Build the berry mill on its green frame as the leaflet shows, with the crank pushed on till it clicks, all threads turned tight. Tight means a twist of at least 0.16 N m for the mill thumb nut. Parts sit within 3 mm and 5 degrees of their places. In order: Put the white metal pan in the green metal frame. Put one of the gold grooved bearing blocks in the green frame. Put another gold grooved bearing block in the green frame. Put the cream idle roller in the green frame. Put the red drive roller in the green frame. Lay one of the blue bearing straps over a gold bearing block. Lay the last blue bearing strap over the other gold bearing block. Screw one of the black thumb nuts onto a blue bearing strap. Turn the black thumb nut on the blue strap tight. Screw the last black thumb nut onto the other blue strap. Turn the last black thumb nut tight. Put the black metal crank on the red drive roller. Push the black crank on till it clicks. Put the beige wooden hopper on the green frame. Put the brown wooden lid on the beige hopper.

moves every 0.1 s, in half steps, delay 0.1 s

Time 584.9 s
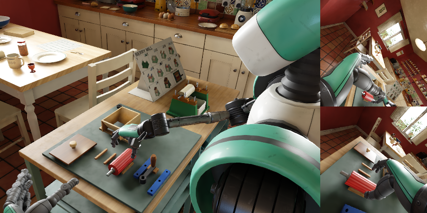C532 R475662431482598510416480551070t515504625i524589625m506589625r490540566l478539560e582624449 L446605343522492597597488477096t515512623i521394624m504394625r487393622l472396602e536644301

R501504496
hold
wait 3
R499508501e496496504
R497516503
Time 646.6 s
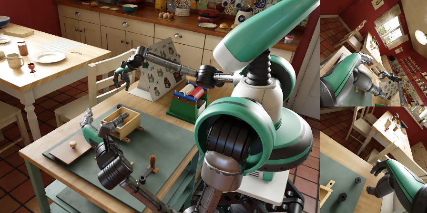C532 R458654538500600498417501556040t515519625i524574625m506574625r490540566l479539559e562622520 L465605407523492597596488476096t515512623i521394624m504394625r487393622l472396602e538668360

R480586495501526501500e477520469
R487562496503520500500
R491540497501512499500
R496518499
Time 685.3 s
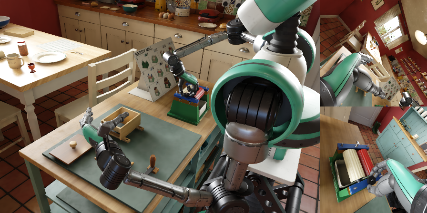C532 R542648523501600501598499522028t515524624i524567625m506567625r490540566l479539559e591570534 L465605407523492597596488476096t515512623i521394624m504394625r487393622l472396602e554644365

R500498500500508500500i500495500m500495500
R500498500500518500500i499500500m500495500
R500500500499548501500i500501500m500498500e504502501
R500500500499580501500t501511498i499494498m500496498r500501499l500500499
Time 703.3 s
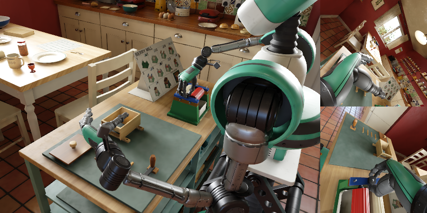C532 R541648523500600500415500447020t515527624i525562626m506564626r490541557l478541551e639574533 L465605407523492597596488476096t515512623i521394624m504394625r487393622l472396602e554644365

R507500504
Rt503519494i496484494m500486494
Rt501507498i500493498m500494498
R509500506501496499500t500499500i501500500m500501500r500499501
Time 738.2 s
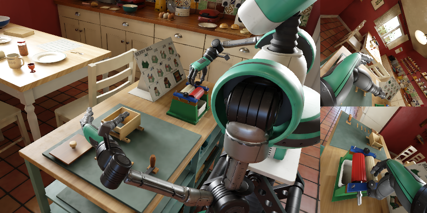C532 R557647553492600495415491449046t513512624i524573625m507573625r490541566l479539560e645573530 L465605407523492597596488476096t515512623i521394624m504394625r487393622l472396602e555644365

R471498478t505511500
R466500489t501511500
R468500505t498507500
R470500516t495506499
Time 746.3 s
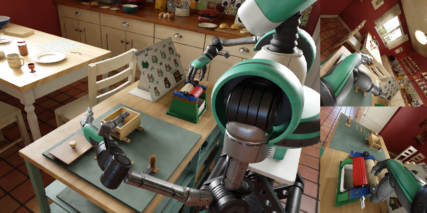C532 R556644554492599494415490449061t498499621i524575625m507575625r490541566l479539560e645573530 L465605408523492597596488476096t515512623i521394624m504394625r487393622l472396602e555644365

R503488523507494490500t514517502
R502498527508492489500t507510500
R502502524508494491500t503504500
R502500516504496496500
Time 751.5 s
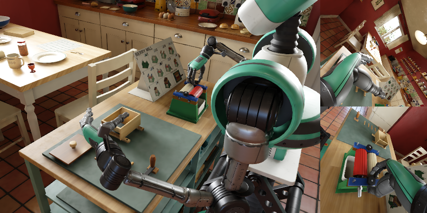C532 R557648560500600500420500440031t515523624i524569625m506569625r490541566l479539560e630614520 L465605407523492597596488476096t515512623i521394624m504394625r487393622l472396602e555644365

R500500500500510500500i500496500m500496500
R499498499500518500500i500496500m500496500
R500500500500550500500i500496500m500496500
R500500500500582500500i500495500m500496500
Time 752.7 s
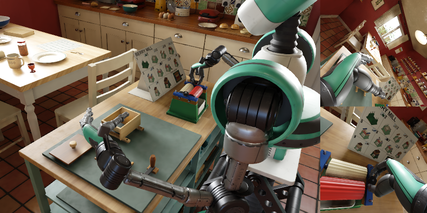C532 R557648561500600500440500580020t515526624i524561625m506563625r490541562l479540556e638630499 L465605407523492597596488476096t515512623i521394624m504394625r487393622l472396602e555644365

R500500497501606499500i497486495r500500497l500500498
R500500497500604497500
R499500496499604499500r500501497l500501498
R497500494499598499500
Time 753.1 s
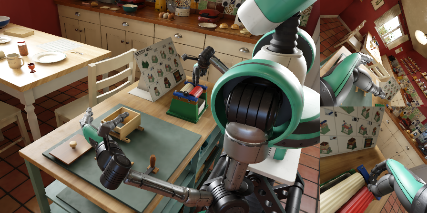C532 R557648561500600501511499599020t514527624i524561625m506563625r490540559l479540553e624636497 L465605407523492597596488476096t515512623i521394624m504394625r487393622l472396602e555644365

R497498494500562497500
R497498494500524497500r499501499l500501499
hold
hold
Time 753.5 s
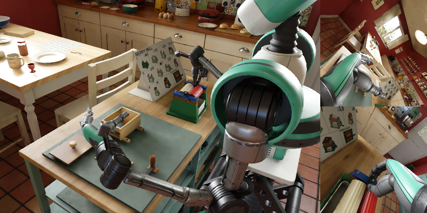C532 R557648561500600502547499588020t514527624i524561625m506563626r490542557l478541552e611636497 L465605407523492597596488476096t515512623i521394624m504394625r487393622l472396602e555644365

R497498494496496499500t503519495i498489496m500487495r500501499
R497500494496494499500t501507499i499496499m500495499r501500500
R497500494499492499500t500499500i500501500m500501500
R497500494499484499500t499499500r500499500
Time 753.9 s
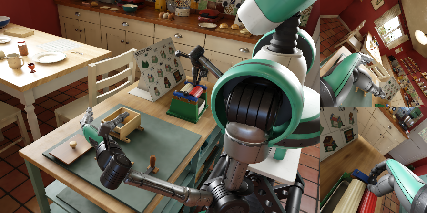C532 R557648561500600501545499589022t515527624i525563626m506564626r490542557l478541552e611636497 L465605407523492597596488476096t515512623i521394624m504394625r487393622l472396602e555644365

R497500497497450500500t499498499i500501499m500501499
R499502499497412500500t499497499i500501499m500501499
R499502499499392499500t500494500i499506499m500505499r500500502l500499501
R500500500499390499500t501492501i499512500m500510499r500499504l500500503
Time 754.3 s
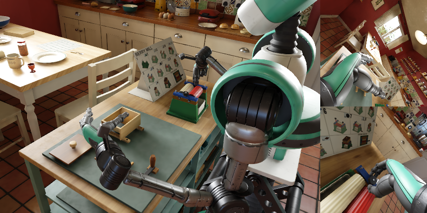C532 R557648561500600500504500600027t514524623i525566625m506568626r490541557l478541552e619636496 L465605407523492597596488476096t515512623i521394624m504394625r487393622l472396602e554644365

R500500500497390500500t500492501i499510500m500508499l500499504e588470513
R500502500499390501500t499493501i500505500m500504500r500499506l500499502
R501504501499390501500t498494501l501498504
R504506501499390501500t497495501i500499500r500500504
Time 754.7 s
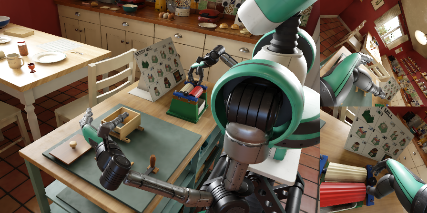C532 R556648560501600500425501566044t516517624i524576625m506576625r490540563l478540556e639629501 L465605407523492597596488476096t515512623i521394624m504394625r487393622l472396602e555644365

R503502503499390501500t499500500l501499504
R500498503499390501500t500503500r500500502l500500502e495460554
R499498501499390501500
R499500496497390500500
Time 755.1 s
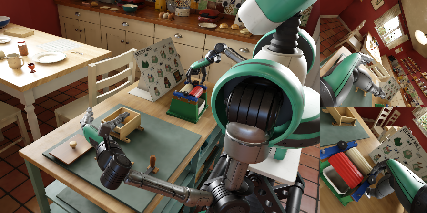C532 R557648561501600501400501504042t515517625i522572625m506575625r490540566l479539559e642622508 L465605407523492597596488476096t515512623i521394624m504394625r487393622l472396602e555644365

R500500494497390500500t500501500
R499500499497398500500t500501500i501505502
R500500500499434501500i500502501m501502501
R501500501500474500500
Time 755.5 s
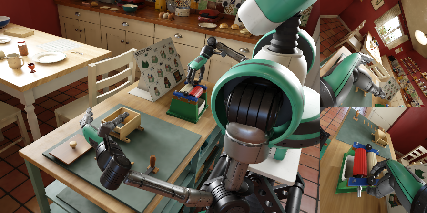C532 R556648561500600500423500436040t515518625i524575626m506572624r490540566l479539559e632613521 L465605407523492597596488476096t515512623i521394624m504394625r487393622l472396602e555644365

Ri500499499m501504501
hold
Rm501504502
Rm501504501
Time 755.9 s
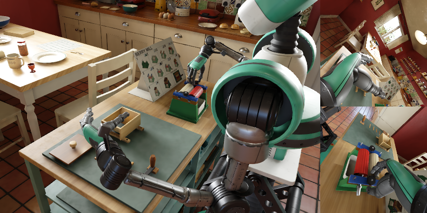C532 R557648561500600500426500432040t515519625i524575625m506573625r490540566l479539559e630611523 L465605407523492597596488476096t515512623i521394624m504394625r487393622l472396602e555644365

Rt500504500i500498500m500500501
R499502499t500506500i500496501m500496501
R499502499500502500500
Rt500505500i500495500m500495500
R500502500500504500500t500500499i500493500m500495500
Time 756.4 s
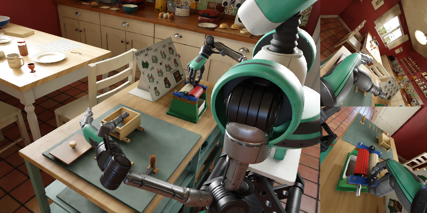C532 R556648560500600500426500433032t515523625i524571626m507569626r490540566l479539559e630612523 L465605407523492597596488476096t515512623i521394624m504394625r487393622l472396602e555644365

Ri500493500m500495500
R500500500500506500500i500494500m500495500
R500500500500510500500i500493500m500495500
R500500500500518500500t500499501i500498500m500495500
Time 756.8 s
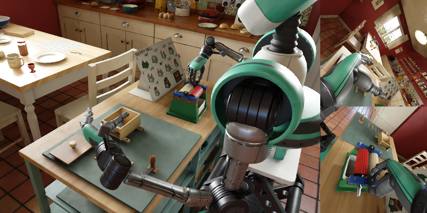C532 R556648561500600500424500435026t515523624i524564626m507564625r490540566l479539559e630612522 L465605407523492597596488476096t515512623i521394624m504394625r487393622l472396602e555644365

R500500500501550499500t500503500i499496499m500498499e531520474
R501502501501586499500t501515497i498492497m499494497r500500498l500500498
R501500501500604500500t503526493i498487495m499489494r500500497l501500497
R503500500501608501500t504528491i498486494m499487493e545540440
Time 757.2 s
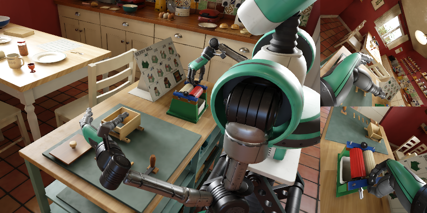C532 R556648561501600501407501465023t514523624i524562626m507561625r490540566l479539559e637616517 L465605407523492597596488476096t515512623i521394624m504394625r487393622l472396602e555644365

R501500499501608501500t505528491i497484494m499485493r500500497l501501497
R500500497500608500500t506527491m499486494r500500497
R500500497500608500500r500500497l500500498e492538453
R499500496501608499500t507527491i497483494r500500497l500500498
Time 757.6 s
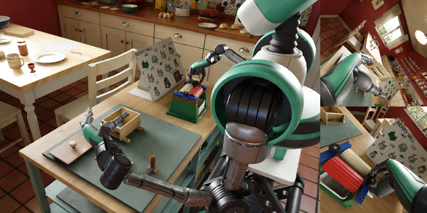C532 R557648561500600500408500540020t512526624i524561625m506561625r490540562l479540555e644623506 L465605407523492597596488476096t515512623i521394624m504394625r487393622l472396602e554644365

R499500496501608499500
R497500494501606499500r500501497l500501498
R497500494501608499500
R494500494501608499500
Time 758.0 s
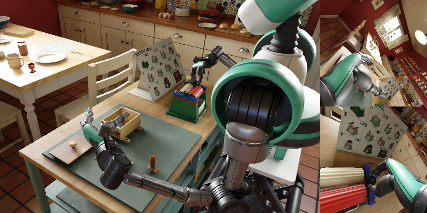C532 R557648561500600500462500592020t513526624i523562626m505561625r490540559l479540553e635631500 L465605407523492597596488476096t515512623i521394624m504394625r487393622l472396602e555644365

R494500494500608500500r499501499l500501499
R493498493499600499500
R493498493500564497500
R491498494500524497500r500501499l500501499
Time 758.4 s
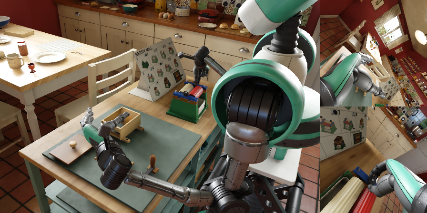C532 R558648561500600501542500591020t513526624i523563626m505561625r490541557l478541552e613635499 L465605407523492597596488476096t515512623i521394624m504394625r487393622l472396602e555644365

R491498494499504499500
hold
Rt505520494i498486495m500488495r500501499
R491498494499496499500t502507499i500495499m500496499r499500500
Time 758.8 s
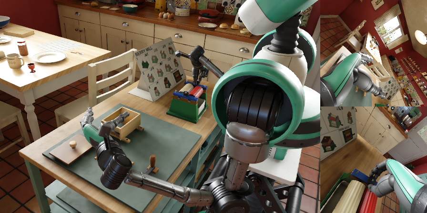C532 R558648561500600501547499588020t513527624i523563626m505561625r490542556l478542551e612635499 L466605407523492597596488476096t515512623i521394624m504394625r487393622l472396602e555644365

R491498494499494499500t500499500i500501500m500501500r500499500
R493500496497490500500t500499500i500501500r500499501
R493500496499482501500t500498499i499501499m500501499
R493500499499448501500t500497500i499501499m500501499
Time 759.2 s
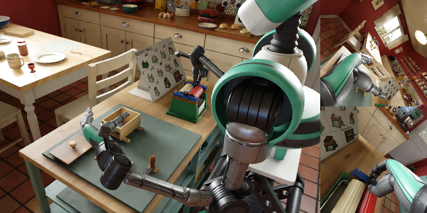C532 R557648561500600501543499590025t512525624i524566627m505565626r490541556l478542551e613635499 L465605407523492597596488476096t515512623i521394624m504394625r487393622l472396602e555644365

R496502499499412499500t501494500i499506499m500505499r500500501l500499501
R499500499499394499500t501492501i500511499m501510499r500500502l501498503
R500498500499390499500t502495501i501508500m502511499r500499506l501498506e598474506
R503502500499390499500t500496501m501505500r500499504l500499504
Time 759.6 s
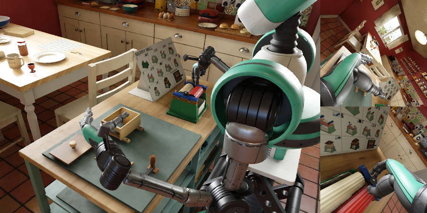C532 R556648561500600500484500599038t515520624i523574625m505573625r490541558l478541553e626634499 L465605407523492597596488476096t515512623i521394624m504394625r487393622l472396602e555644365

R503504500499390501500
R503506500499390501500t498496501r500500502l500500502
R503506503500390500500t496494501m500499500
R500500503499390501500t498499500r500500502e516458544
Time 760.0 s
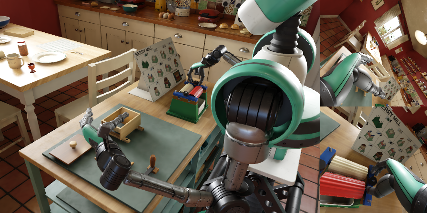C532 R556648560501600500419501559042t516518625i524575626m506575625r490540563l478540557e642626502 L465605407523492597596488476096t515512623i521394624m504394625r487393622l472396602e555644365

R500498500499390501500t500501500r500500502l500500502
R500498500499388501500r500500502
R499498496497388500500r500500502l501500501
R499500493497388500500t500501500l501499501e438464560
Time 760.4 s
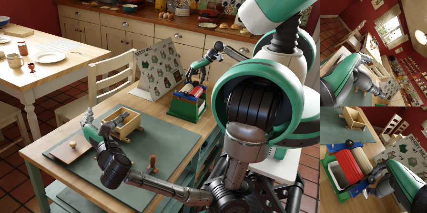C532 R557648561501600501401501485040t515518625i522570625m506575625r490540565l478540559e642617513 L465605407523492597596488476096t515512623i521394624m504394625r487393622l472396602e555644365

R497500497499396501500i502506501
R499500499499434501500
R501500501499474499500i500501500
Ri499499500m501504502
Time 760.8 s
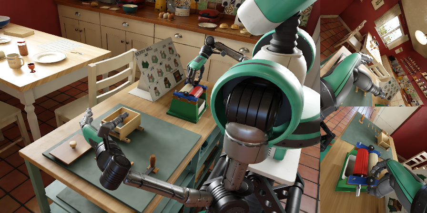C532 R556648561500600501426500433040t515519625i524576626m506572624r490540566l479539560e631611523 L465605407523492597596488476096t515512623i521394624m504394625r487393622l472396602e555644365

Rm501505502
Ri500499500
Rm500505502
Rt500504500i500496500m500500501
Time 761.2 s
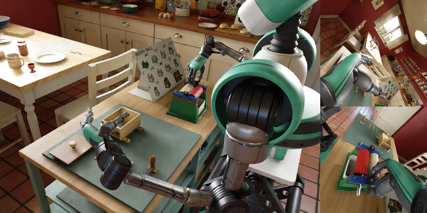C532 R557648561500600500427500432040t515519625i524575626m506573625r490540566l479539560e630610523 L465605407523492597596488476096t515512623i521394624m504394625r487393622l472396602e555644365

R500502497500502500500t500506500i500494500m500496501
R500504497t500506500i500494500
Rt500506500i500494500m500495500
R500502500501504499500t500501500i500494500m500495500
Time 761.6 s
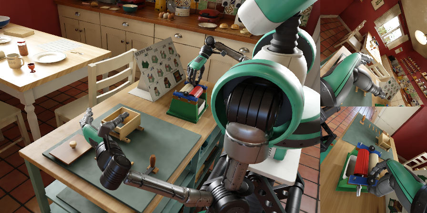C532 R557648560500600500426500433030t515523625i524569626m506569625r490540566l479539560e631611523 L465605407523492597596488476096t515512623i521394624m504394625r487393622l472396602e555644365

Ri500494500m500495500
R499500501500506500500t500500499i500494500m500495500
R500500500500510500500i500494500m500495500
R500500500500518500500i500499500m500495500
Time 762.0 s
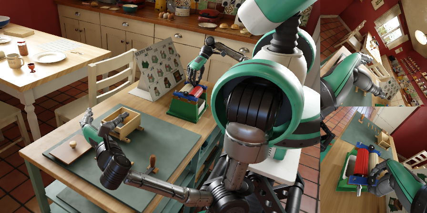C532 R556648560500600500424501435025t515523625i524563626m506563625r490540566l479539560e631611523 L465605407523492597596488476096t515512623i521394624m504394625r487393622l472396602e555644365

R500500500500550500500t501506499i499496499m500498499
R501502501500582500500t502518496i498491497m500494497r500500498l500501498
R501500501500600500500t503527492i498486495m499491495r500500497l501500497
R503500500501604501500t504530490i497484494m499488494l501500497e547536443
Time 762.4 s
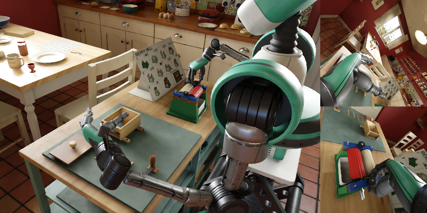C532 R556648561501600500402501481021t514525624i524562626m506561625r490540564l479539558e641615516 L465605407523492597596488476096t515512623i521394624m504394625r487393622l472396602e555644365

R501500499501604501500r500500497l501500497
R500500500501604499500i497484494m500486494r500500497
R499500499501604499500t506528491l500500498e497538458
R500500497501606499500i497483494r500500497l500500498
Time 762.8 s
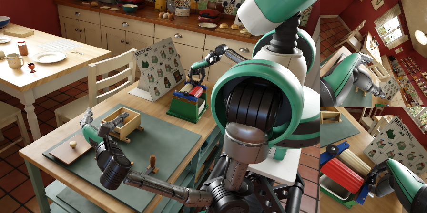C532 R557648561501600500410501544020t513526624i524561626m506561625r490540561l479539555e646620507 L465605407523492597596488476096t515512623i521394624m504394625r487393622l472396602e554644365

R499500496500606500500
R499502496501604499500t507528491r500501497l500501498
R499500496501604499500
R497500494501604499500
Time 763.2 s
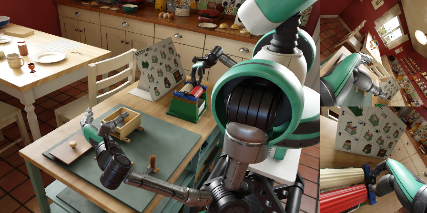C532 R557648561500600500465500594020t513526624i524561626m507562626r490540558l479540553e639628502 L465605407523492597596488476096t515512623i521394624m504394625r487393622l472396602e554644365

R496500496500604500500t507528491m498485493r499501498l500501498
R494500494499598499500
R493500493500564497500
Rt507527490i497482493r500502499
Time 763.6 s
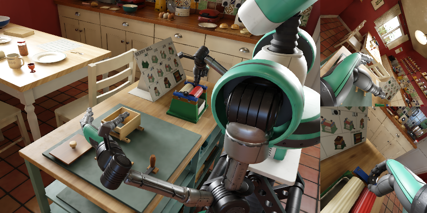C532 R557648561499600501534500594020t514527624i524562626m505562626r490541556l478541551e621634501 L465605407523492597596488476096t515512623i521394624m504394625r487393622l472396602e555644365

R494500494499504499500
hold
Rt505520494i497486495m501489495
R493500496499496499500t501507499i498495499m500496499
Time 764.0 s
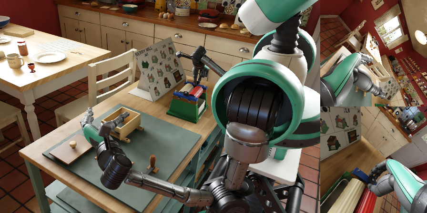C532 R557648561500600501539499592019t515527624i525562626m504562626r490543556l478541551e617634501 L465605407523492597596488476096t515512623i521394624m504394625r487393622l472396602e555644365

R493500496499494499500t499499500i499500500m499500500r500499500
R494500497499492499500t500499500i500501500m499501500
R494500497497482500500t500498500i500501500m500501500
R496500499497450500500t500497500i500501499m500501499
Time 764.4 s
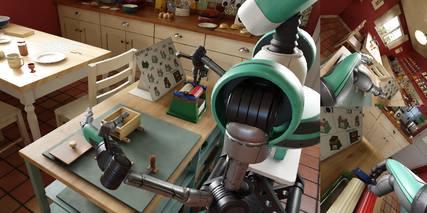C532 R557648561500600501535499594024t514526624i525565627m504564626r490542556l478541551e617634501 L465605407523492597596488476096t515512623i521394624m504394625r487393622l472396602e555644365

R499500499499416499500t500495500i499506499m501505499r500500501l500499501
R499500499500398500500t501491500i499512499m501511499r500499504l500499503
R501500499500394500500i499510499m502511499e595468503
R503502500499394499500t498492501i500505500m502506500r500499507l501499506
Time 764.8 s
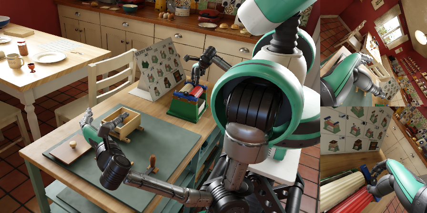C532 R556648561500600501478500597036t518522624i524573626m505573625r490541558l478540553e630632501 L465605407523492597596488476096t515512623i521394624m504394625r487393622l472396602e554644365

R504504501499394499500t495493501m501500500
R506508503499394501500t495494500r500499504l500500503
R506508503499392501500t494494500r500500502l500500502
R503508503499392501500t495496500r500500502e510460538
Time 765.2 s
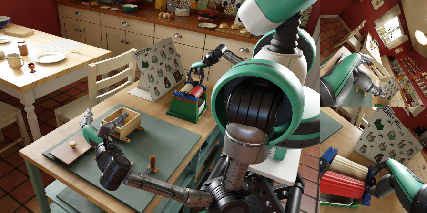C532 R556648560501600500417501556044t516516624i524575626m506575625r490540564l478540558e644623505 L465605407523492597596488476096t515512623i521394624m504394625r487393622l472396602e555644365

R500500503499394501500t500503500e486464548
R499498499499394501500t502504500l501500501
R497498494499392501500t502504500i501501500
R497500492497392500500i502505500l500500501
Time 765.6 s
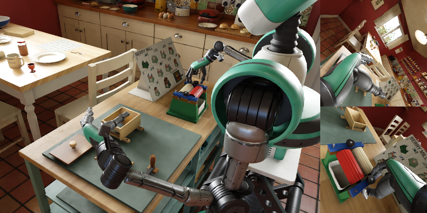C532 R557648561500600501401501484040t514517624i522569625m506575625r490540566l479539559e644615514 L465605407523492597596488476096t515512623i521394624m504394625r487393622l472396602e555644365

R500500497499400499500i502507500
R500500500499436499500t500501500i501504500m501502501
R500502500500474500500i500501500m501504501
R501502499i499499500
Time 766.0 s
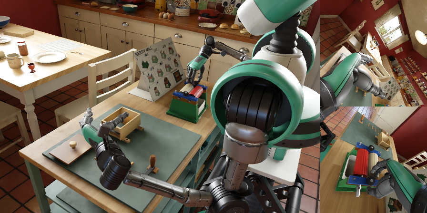C532 R556648561500600500426500433040t515518624i524576625m506572624r490540566l478539560e632609524 L465605407523492597596488476096t515512623i521394624m504394625r487393622l472396602e555644365

Rm501505502
Rm501506502
hold
Rt500503500i500498500m500501501
